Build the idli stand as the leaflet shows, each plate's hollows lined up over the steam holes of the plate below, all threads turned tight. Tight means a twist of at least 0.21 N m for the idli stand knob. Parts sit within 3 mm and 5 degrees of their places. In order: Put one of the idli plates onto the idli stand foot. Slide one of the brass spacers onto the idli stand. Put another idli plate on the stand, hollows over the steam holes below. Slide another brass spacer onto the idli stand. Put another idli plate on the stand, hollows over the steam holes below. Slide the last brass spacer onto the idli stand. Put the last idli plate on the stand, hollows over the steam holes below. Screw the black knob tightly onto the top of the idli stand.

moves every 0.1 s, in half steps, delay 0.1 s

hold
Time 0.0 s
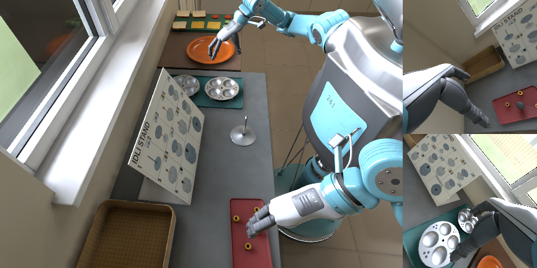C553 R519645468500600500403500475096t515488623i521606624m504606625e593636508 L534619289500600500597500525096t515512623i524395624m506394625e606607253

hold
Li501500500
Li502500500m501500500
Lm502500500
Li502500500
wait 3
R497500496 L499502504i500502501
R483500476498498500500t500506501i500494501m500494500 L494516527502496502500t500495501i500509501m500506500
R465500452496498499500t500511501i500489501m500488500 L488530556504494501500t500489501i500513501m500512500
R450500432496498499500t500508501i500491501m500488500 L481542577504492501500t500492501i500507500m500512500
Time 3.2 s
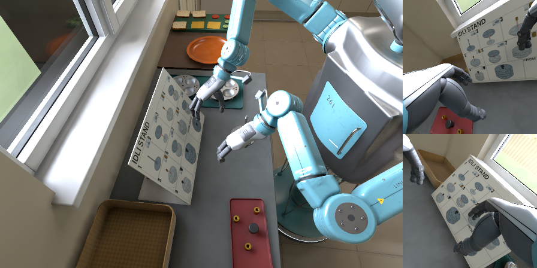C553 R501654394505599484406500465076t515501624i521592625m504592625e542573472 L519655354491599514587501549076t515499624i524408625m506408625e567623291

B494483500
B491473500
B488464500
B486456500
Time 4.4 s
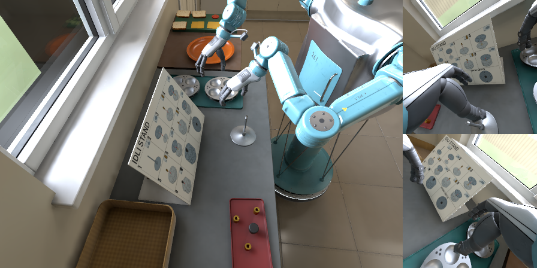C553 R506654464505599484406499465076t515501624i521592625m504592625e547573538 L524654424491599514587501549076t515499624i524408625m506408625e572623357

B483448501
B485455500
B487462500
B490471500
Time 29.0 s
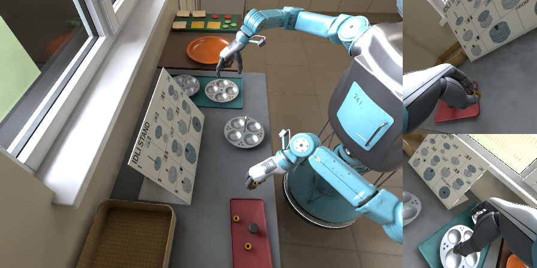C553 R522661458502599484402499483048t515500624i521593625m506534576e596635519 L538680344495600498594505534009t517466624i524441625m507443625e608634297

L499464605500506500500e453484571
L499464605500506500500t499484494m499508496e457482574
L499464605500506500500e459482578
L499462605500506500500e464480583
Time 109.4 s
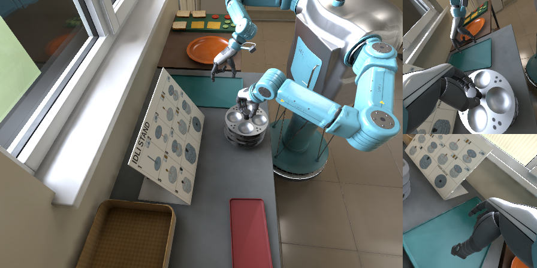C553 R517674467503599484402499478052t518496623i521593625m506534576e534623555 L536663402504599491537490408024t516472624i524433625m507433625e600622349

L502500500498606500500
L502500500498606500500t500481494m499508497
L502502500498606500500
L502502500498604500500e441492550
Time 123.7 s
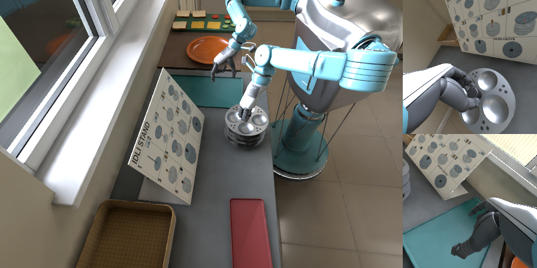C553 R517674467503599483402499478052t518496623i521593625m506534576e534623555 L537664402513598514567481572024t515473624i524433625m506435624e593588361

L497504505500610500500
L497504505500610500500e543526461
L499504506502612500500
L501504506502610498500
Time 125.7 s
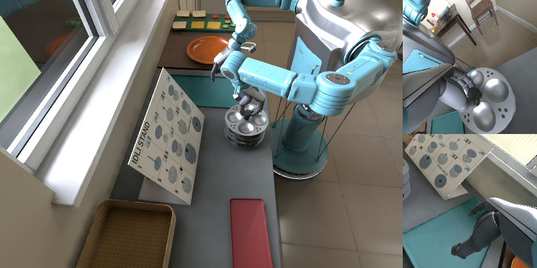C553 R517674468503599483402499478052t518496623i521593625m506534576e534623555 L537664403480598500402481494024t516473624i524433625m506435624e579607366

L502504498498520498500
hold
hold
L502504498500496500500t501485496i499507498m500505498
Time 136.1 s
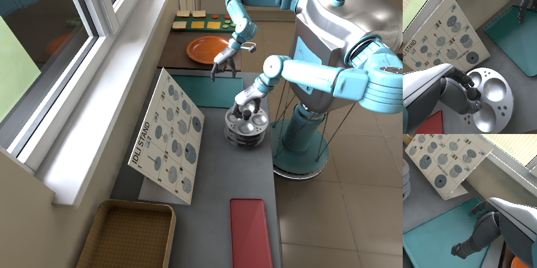C553 R517674467503599484402499478052t518496623i521593625m506534576e534623555 L537664403518598505594481529040t515481624i523426625m507426625e599591355

L499500496500398500500
L502500498500398500500e454480545
L504500499500398500500
L502500500500402500500
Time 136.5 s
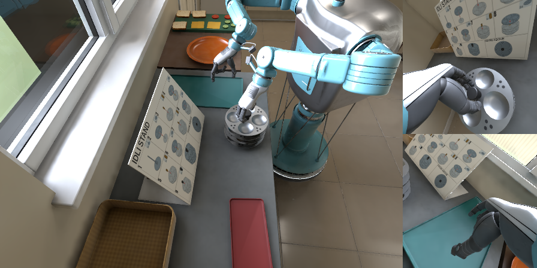C553 R517675468503599484402499478052t518496623i521593625m506534576e534623555 L537664402510598517549481585040t515481624i523426625m507426625e590587365

L502500500500414500500e466490540
L502500500500430500500
L502500500498460500500
L500502500500486500500
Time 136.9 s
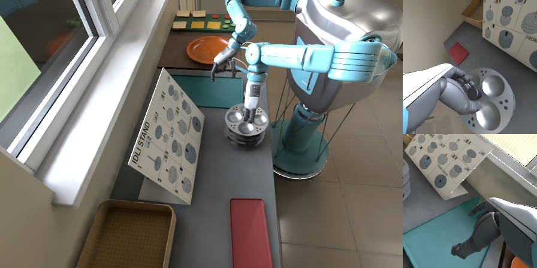C553 R517674468503599483402499478052t518496623i521593625m506534576e534623555 L537664402501598519502481598040t515481624i523426625m507426625e585586371

hold
hold
Lt500498500i500503500m500503500
Lt500495500i500505500m500505500
Li500505500m500505500
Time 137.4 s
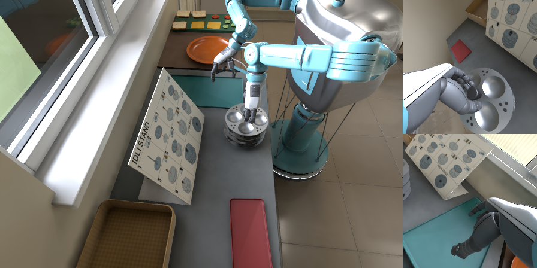C553 R517674467503599483402499478052t518496623i521593625m506534576e534623555 L537664402500598519501481598036t515479624i523428626m507428625e584586371

Lt500496500i500505500m500505500
Lt500496500i500505500m500505500
Li500501500m500505500
Lt500496500i500499500m500499500
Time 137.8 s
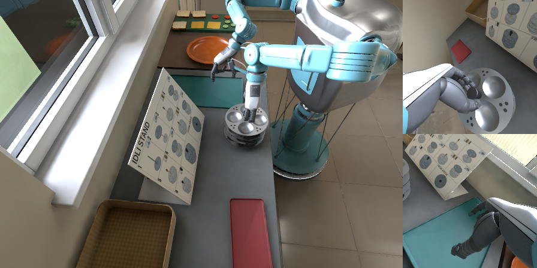C553 R517674467503599483402499478052t518496623i521593625m506534576e534623555 L537664402501598519501481598028t515475624i524432626m507432626e585586371

Lt500497499i500504499m500503499
L500500502t501488497i499510498m499507497
Lt501483495i499513497m499511496
L500500502500504500500t501483495
L500500500500518500500t501480494i498512496m500511496
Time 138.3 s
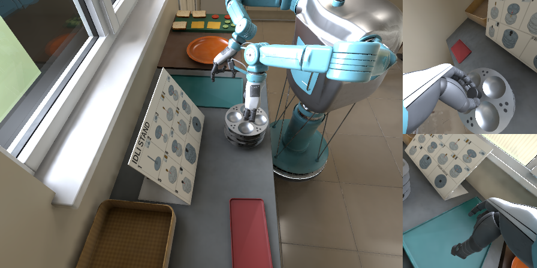C553 R517674467503599483402499478052t518496623i521593625m506534576e534623555 L537664402501598519502481598024t516473624i524433626m506434625e585586371

L500502500500534502500t502478493i498514496m500511496
L498502500500556502500t502477493m500512496
L498502500500574500500t502477492
L496502501500590500500e538508460
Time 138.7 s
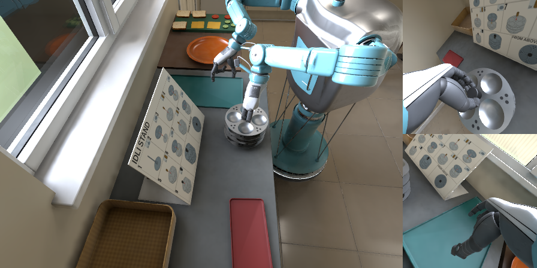C553 R517674467503599483402499478052t518496623i521593625m506534576e534623555 L537664402507598517539481590024t516473624i524434625m506434625e589587366

L496502503502602500500
L496502503502608500500e549522452
L499502504500610500500
L499502504500610500500e545526461
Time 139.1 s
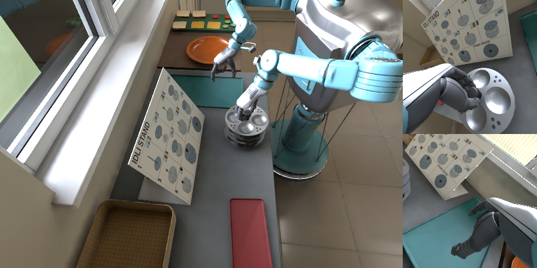C553 R517675467503599483402499478052t518496623i521593625m506534576e534623555 L536664402518598505594481528024t515473624i524434625m506434625e599591356

L501502504502610500500
L501502506502606500500
L503502506500602500500
L503502504500602498500
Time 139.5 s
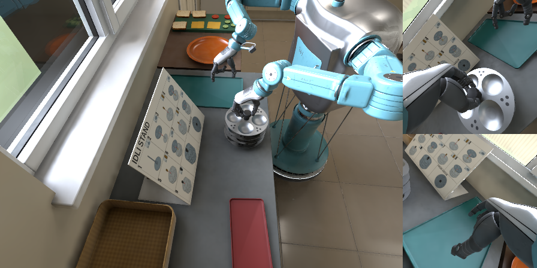C553 R517674467503599483402499478052t518496623i521593625m506534576e534623555 L536664402517598493591482463024t515473624i524434625m506434625e604597350

L503502504500604498500
L505502503500606498500
L507502503500608498500
L506502501500610500500e455518521
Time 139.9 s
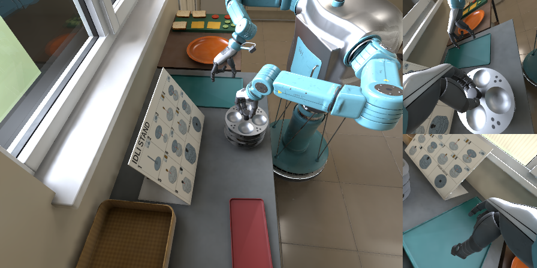C553 R517674468503599484402499478052t518496623i521593625m506534576e534623555 L536665403508598483539481410024t515473624i524434625m506434625e599604351

L506502501500610500500
L506502501498610500500
L506502499498610498500e447512536
L506502497498610498500
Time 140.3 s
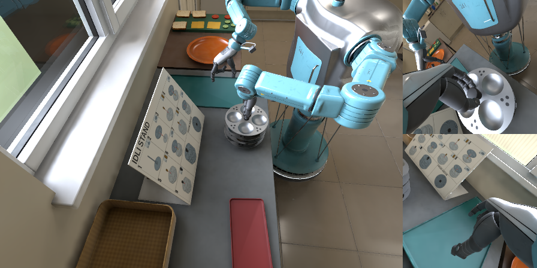C553 R517674467503599484402499478052t518496623i521593625m506534576e534623555 L537665403493598483462482409024t515473624i524434625m506435625e589607357

L506502497498612500500e455500539
L503502495498612500500
L503502495498610500500t504475492m500510496e465496536
L501502496498596500500
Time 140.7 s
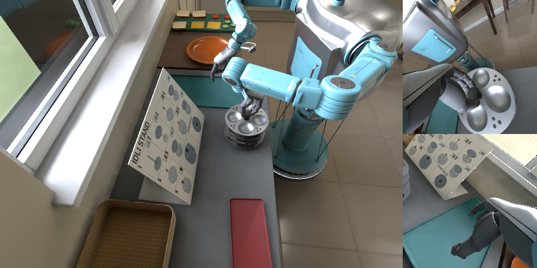C553 R517675468503599484402499478052t518496623i521593625m506534576e534623555 L537665403482598496405482473024t516474624i524435625m506435625e580608365

L501502496496578501500
L501502496496550501500
L499502496498522500500
hold
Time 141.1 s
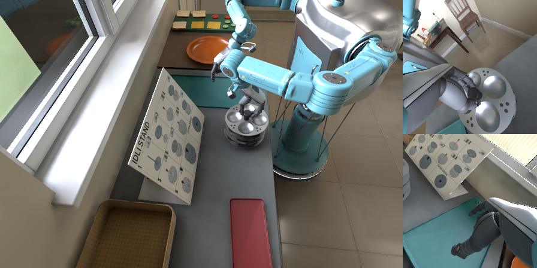C553 R517674468503599483402499478052t518496623i521593625m506534576e534623555 L537665403482598501402482503024t516474624i524435625m507435625e578608367

hold
L500502498498496502500t502477493i498511497m499508497
L500502498498492502500t501490498i499505499m500504499
L500502500498484500500t500501500i500499500m501500500e506492497
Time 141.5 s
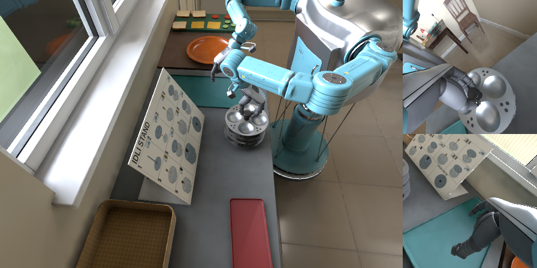C553 R517674467503599483402499478052t518496623i521593625m506534576e534623555 L537665403482598500402482499025t516475624i524434626m506435625e578608367

L500502500498474500500m500499500
L498502502498456500500t501501500i500498500m500498500
L498500502498438502500t501501500i500498500m500498500
L498500502500416502500t501503500i500496500m500496500e521500477
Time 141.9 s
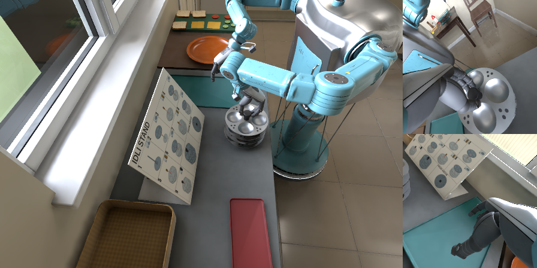C553 R517675467503599483402499478052t518496623i521593625m506534576e534623555 L537665403482598492409481464030t516477624i525432626m507433625e580608366

L498498502500400502500t500506500i500493500m500493500
L498498502500392500500
L498498502500392500500t499502500i499496500e543494463
L496500501500392500500i499499500
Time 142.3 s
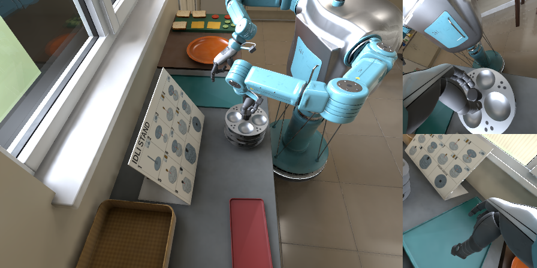C553 R517674467503599483402499478052t518496623i521593625m506534576e534623555 L537665403491598483452480414041t516482624i524426626m507426625e587607358

L496498501500392502500e553488464
L496500499500390502500t500499500
L496500499502390500500e549478474
L498500498502392500500
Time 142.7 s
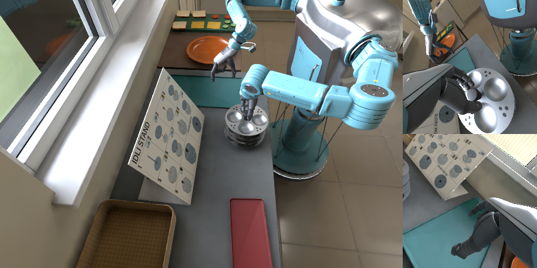C553 R517674467503599483402499478052t518496623i521593625m506534576e534623555 L537665403506598481529480406040t515481624i524425626m507426625e598604352

L498498498500392500500
L498498498500394500500
L498500498502394502500e515466504
L498500498502396502500e503480506
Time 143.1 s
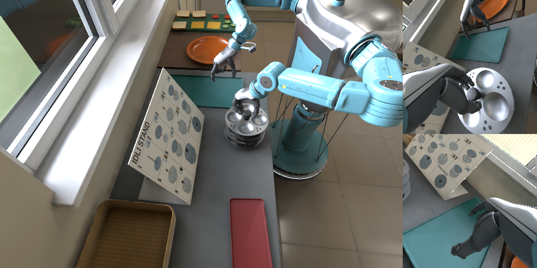C553 R517674467503599483402499478052t518496623i521593625m506534576e534623555 L537665403517598491587480454040t515481624i524426626m507426625e604598350

L500500498500396500500
L499500496500394500500
L499498496500390500500
L500500498500390500500
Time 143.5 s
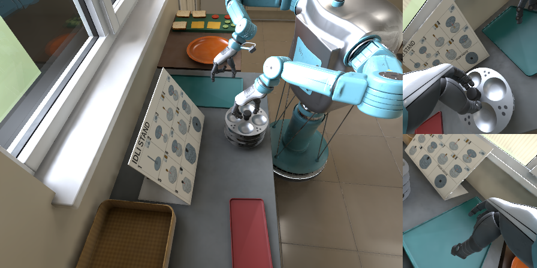C553 R517674468503599484402499478052t518496623i521593625m506534576e534623555 L537664403518598507591480538040t515481624i524426626m507426625e599594354

L500500498500390500500e452474542
L502500498500390502500
L504500497500392502500
L504502497500406500500e460488543
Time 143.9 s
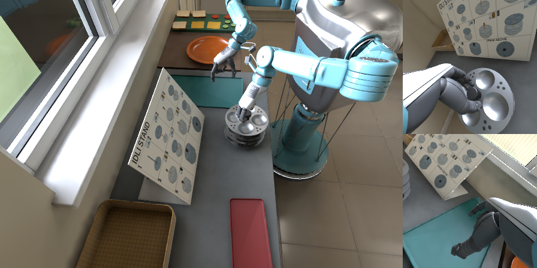C553 R517674468503599483402499478052t518496623i521593625m506534576e534623555 L537664402508598517545481587040t515481624i524426626m507426625e589591363

L502500500500424500500
L500498502500454500500
L500500500500482500500
hold
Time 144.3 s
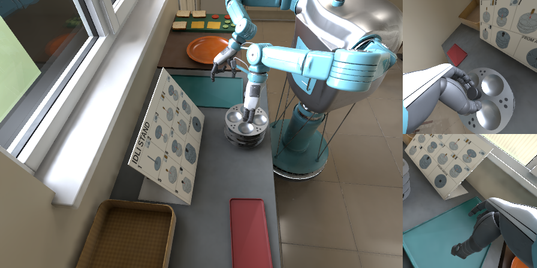C553 R517674468503599483402499478052t518496623i521593625m506534576e534623555 L537664402502598519510481598040t515481624i524426626m507426625e585589367

hold
Lt500499500i500502500m500502500
Lt500495500i500506500m500505500
hold
Li500506500m500505500
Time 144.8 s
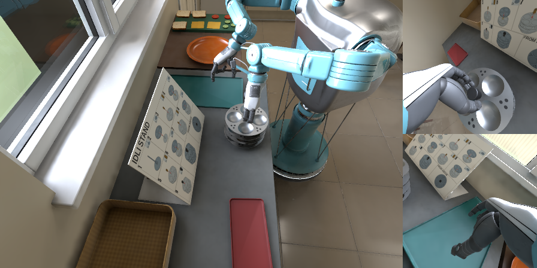C553 R517674467503599483402499478052t518496623i521593625m506534576e534623555 L537665402502598519510481598032t515477624i524430626m507430625e585590368

Lt500496500i500506500m500505500
Li500501500m500505500
Lt500496500m500500499
Lt500496499i500505499m499503499
L500500502t501482495i499513497m499510496
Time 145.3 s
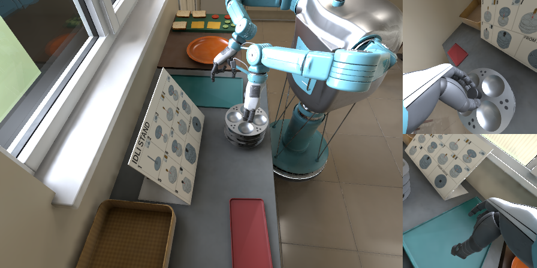C553 R517674468503599483402499478052t518496623i521593625m506534576e534623555 L537665402502598519510481598027t516474624i524432626m506432625e585589367

Lt503470489i497520494m499517494
Lt504465485i497522493m499519492
L500500502500512498500t504464485m499519492
L500502500500530498500i497521492
L498502500500552500500
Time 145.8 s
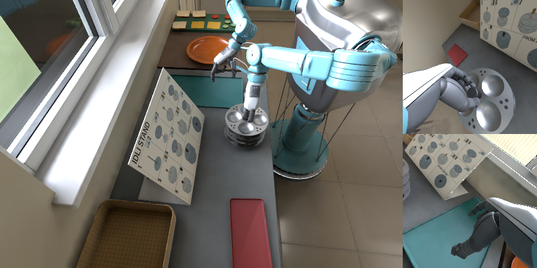C553 R517674467503599483402499478052t518496623i521593625m506534576e534623555 L537665402504598518516481597023t516472624i525435626m506435625e586590367

L498502500500570500500
L498502502502584500500e537508464
L498502502502594500500
L498502502500600500500
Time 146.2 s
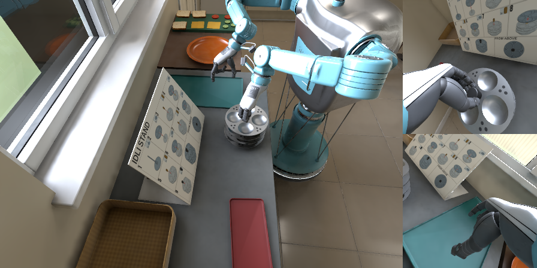C553 R517675467503599483402499478052t518496623i521593625m506534576e534623555 L536665402514598513570481569023t516473624i525435625m505435625e593592359

L499504504500600500500e545520461
L501506504502600500500
L501506504502600500500
L503508504500600498500
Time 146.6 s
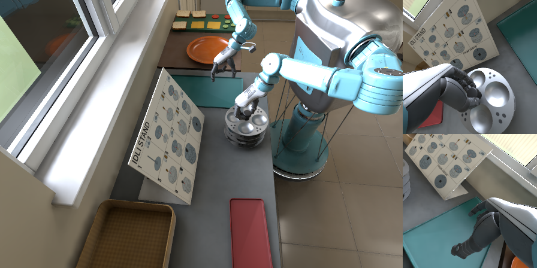C553 R517674467503599483402499478052t518496623i521593625m506534576e534623555 L536665402518598502597482512023t515473624i525435625m505435625e602597352

L503508504500600498500e516520485
L502510502502598498500
L504510501502598498500
L504512501500586498500
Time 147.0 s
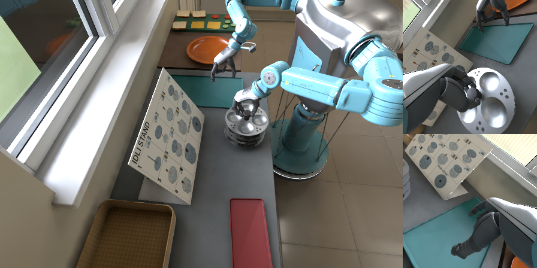C553 R517674468503599483402499478052t518496623i521593625m506534576e534623555 L536665403515598489581481444022t516473624i525436625m505435625e603601350

L504514501500570498500
L504514499500560498500
L504514499500558498500e479516507
L504514499500558498500e474512512
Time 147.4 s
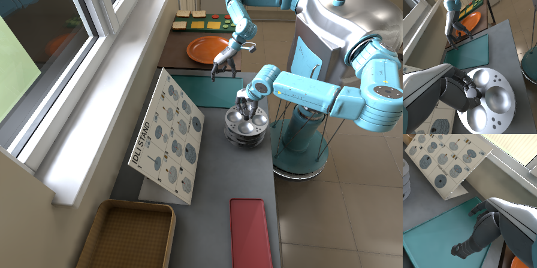C553 R517674468503599483402499478052t518496623i521593625m506534576e534623555 L536665403506598482539482410022t517473624i525436625m505436625e600605350

L504514499499560496500t502463484m500516493e476510512
L504514499499560496500
L504514497499558496500
L504514497500558498500
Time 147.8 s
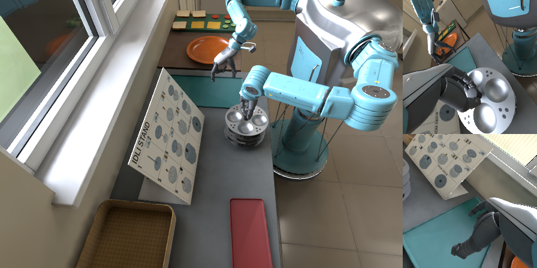C553 R517674468503599483402499478052t518496623i521593625m506534576e534623555 L536665403499598481502481402022t517473624i525436625m505436625e594607353

L504514497500560498500
L504514497499560496500e471506521
L504514497499558496500e469502523
L504512497498552498500
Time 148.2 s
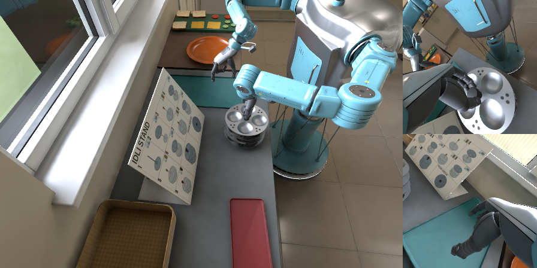C553 R517674468503599483402499478052t518496623i521593625m506534576e534623555 L536665403491598484457481412022t519473624i525435625m505437625e588608357

L503512495498546498500
L503514495499544496500t497463484i496521493m500514494
L503512495499542496500
L503512495498540498500
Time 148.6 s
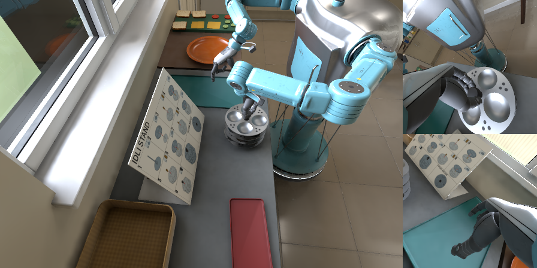C553 R517674468503599483402499478052t518496623i521593625m506534576e534623555 L536665403486598487434481427022t520473624i524434626m505438624e584609361

L503514495498540498500
L503512495498538498500t495464484i497522492m501513494e484502515
L503512493500534498500e488498512
L503512493500522498500t492464484
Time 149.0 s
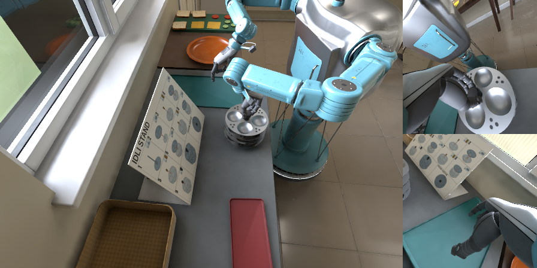C553 R517674468503599483402499478052t518496623i521593625m506534576e534623555 L537665403483598491417480447022t522473624i524434626m505438624e582608363

hold
hold
L499510496t492468487i498519493m500510495
L499506496t495486496i499508498m500504498
Lt500501500i499500500m500499500
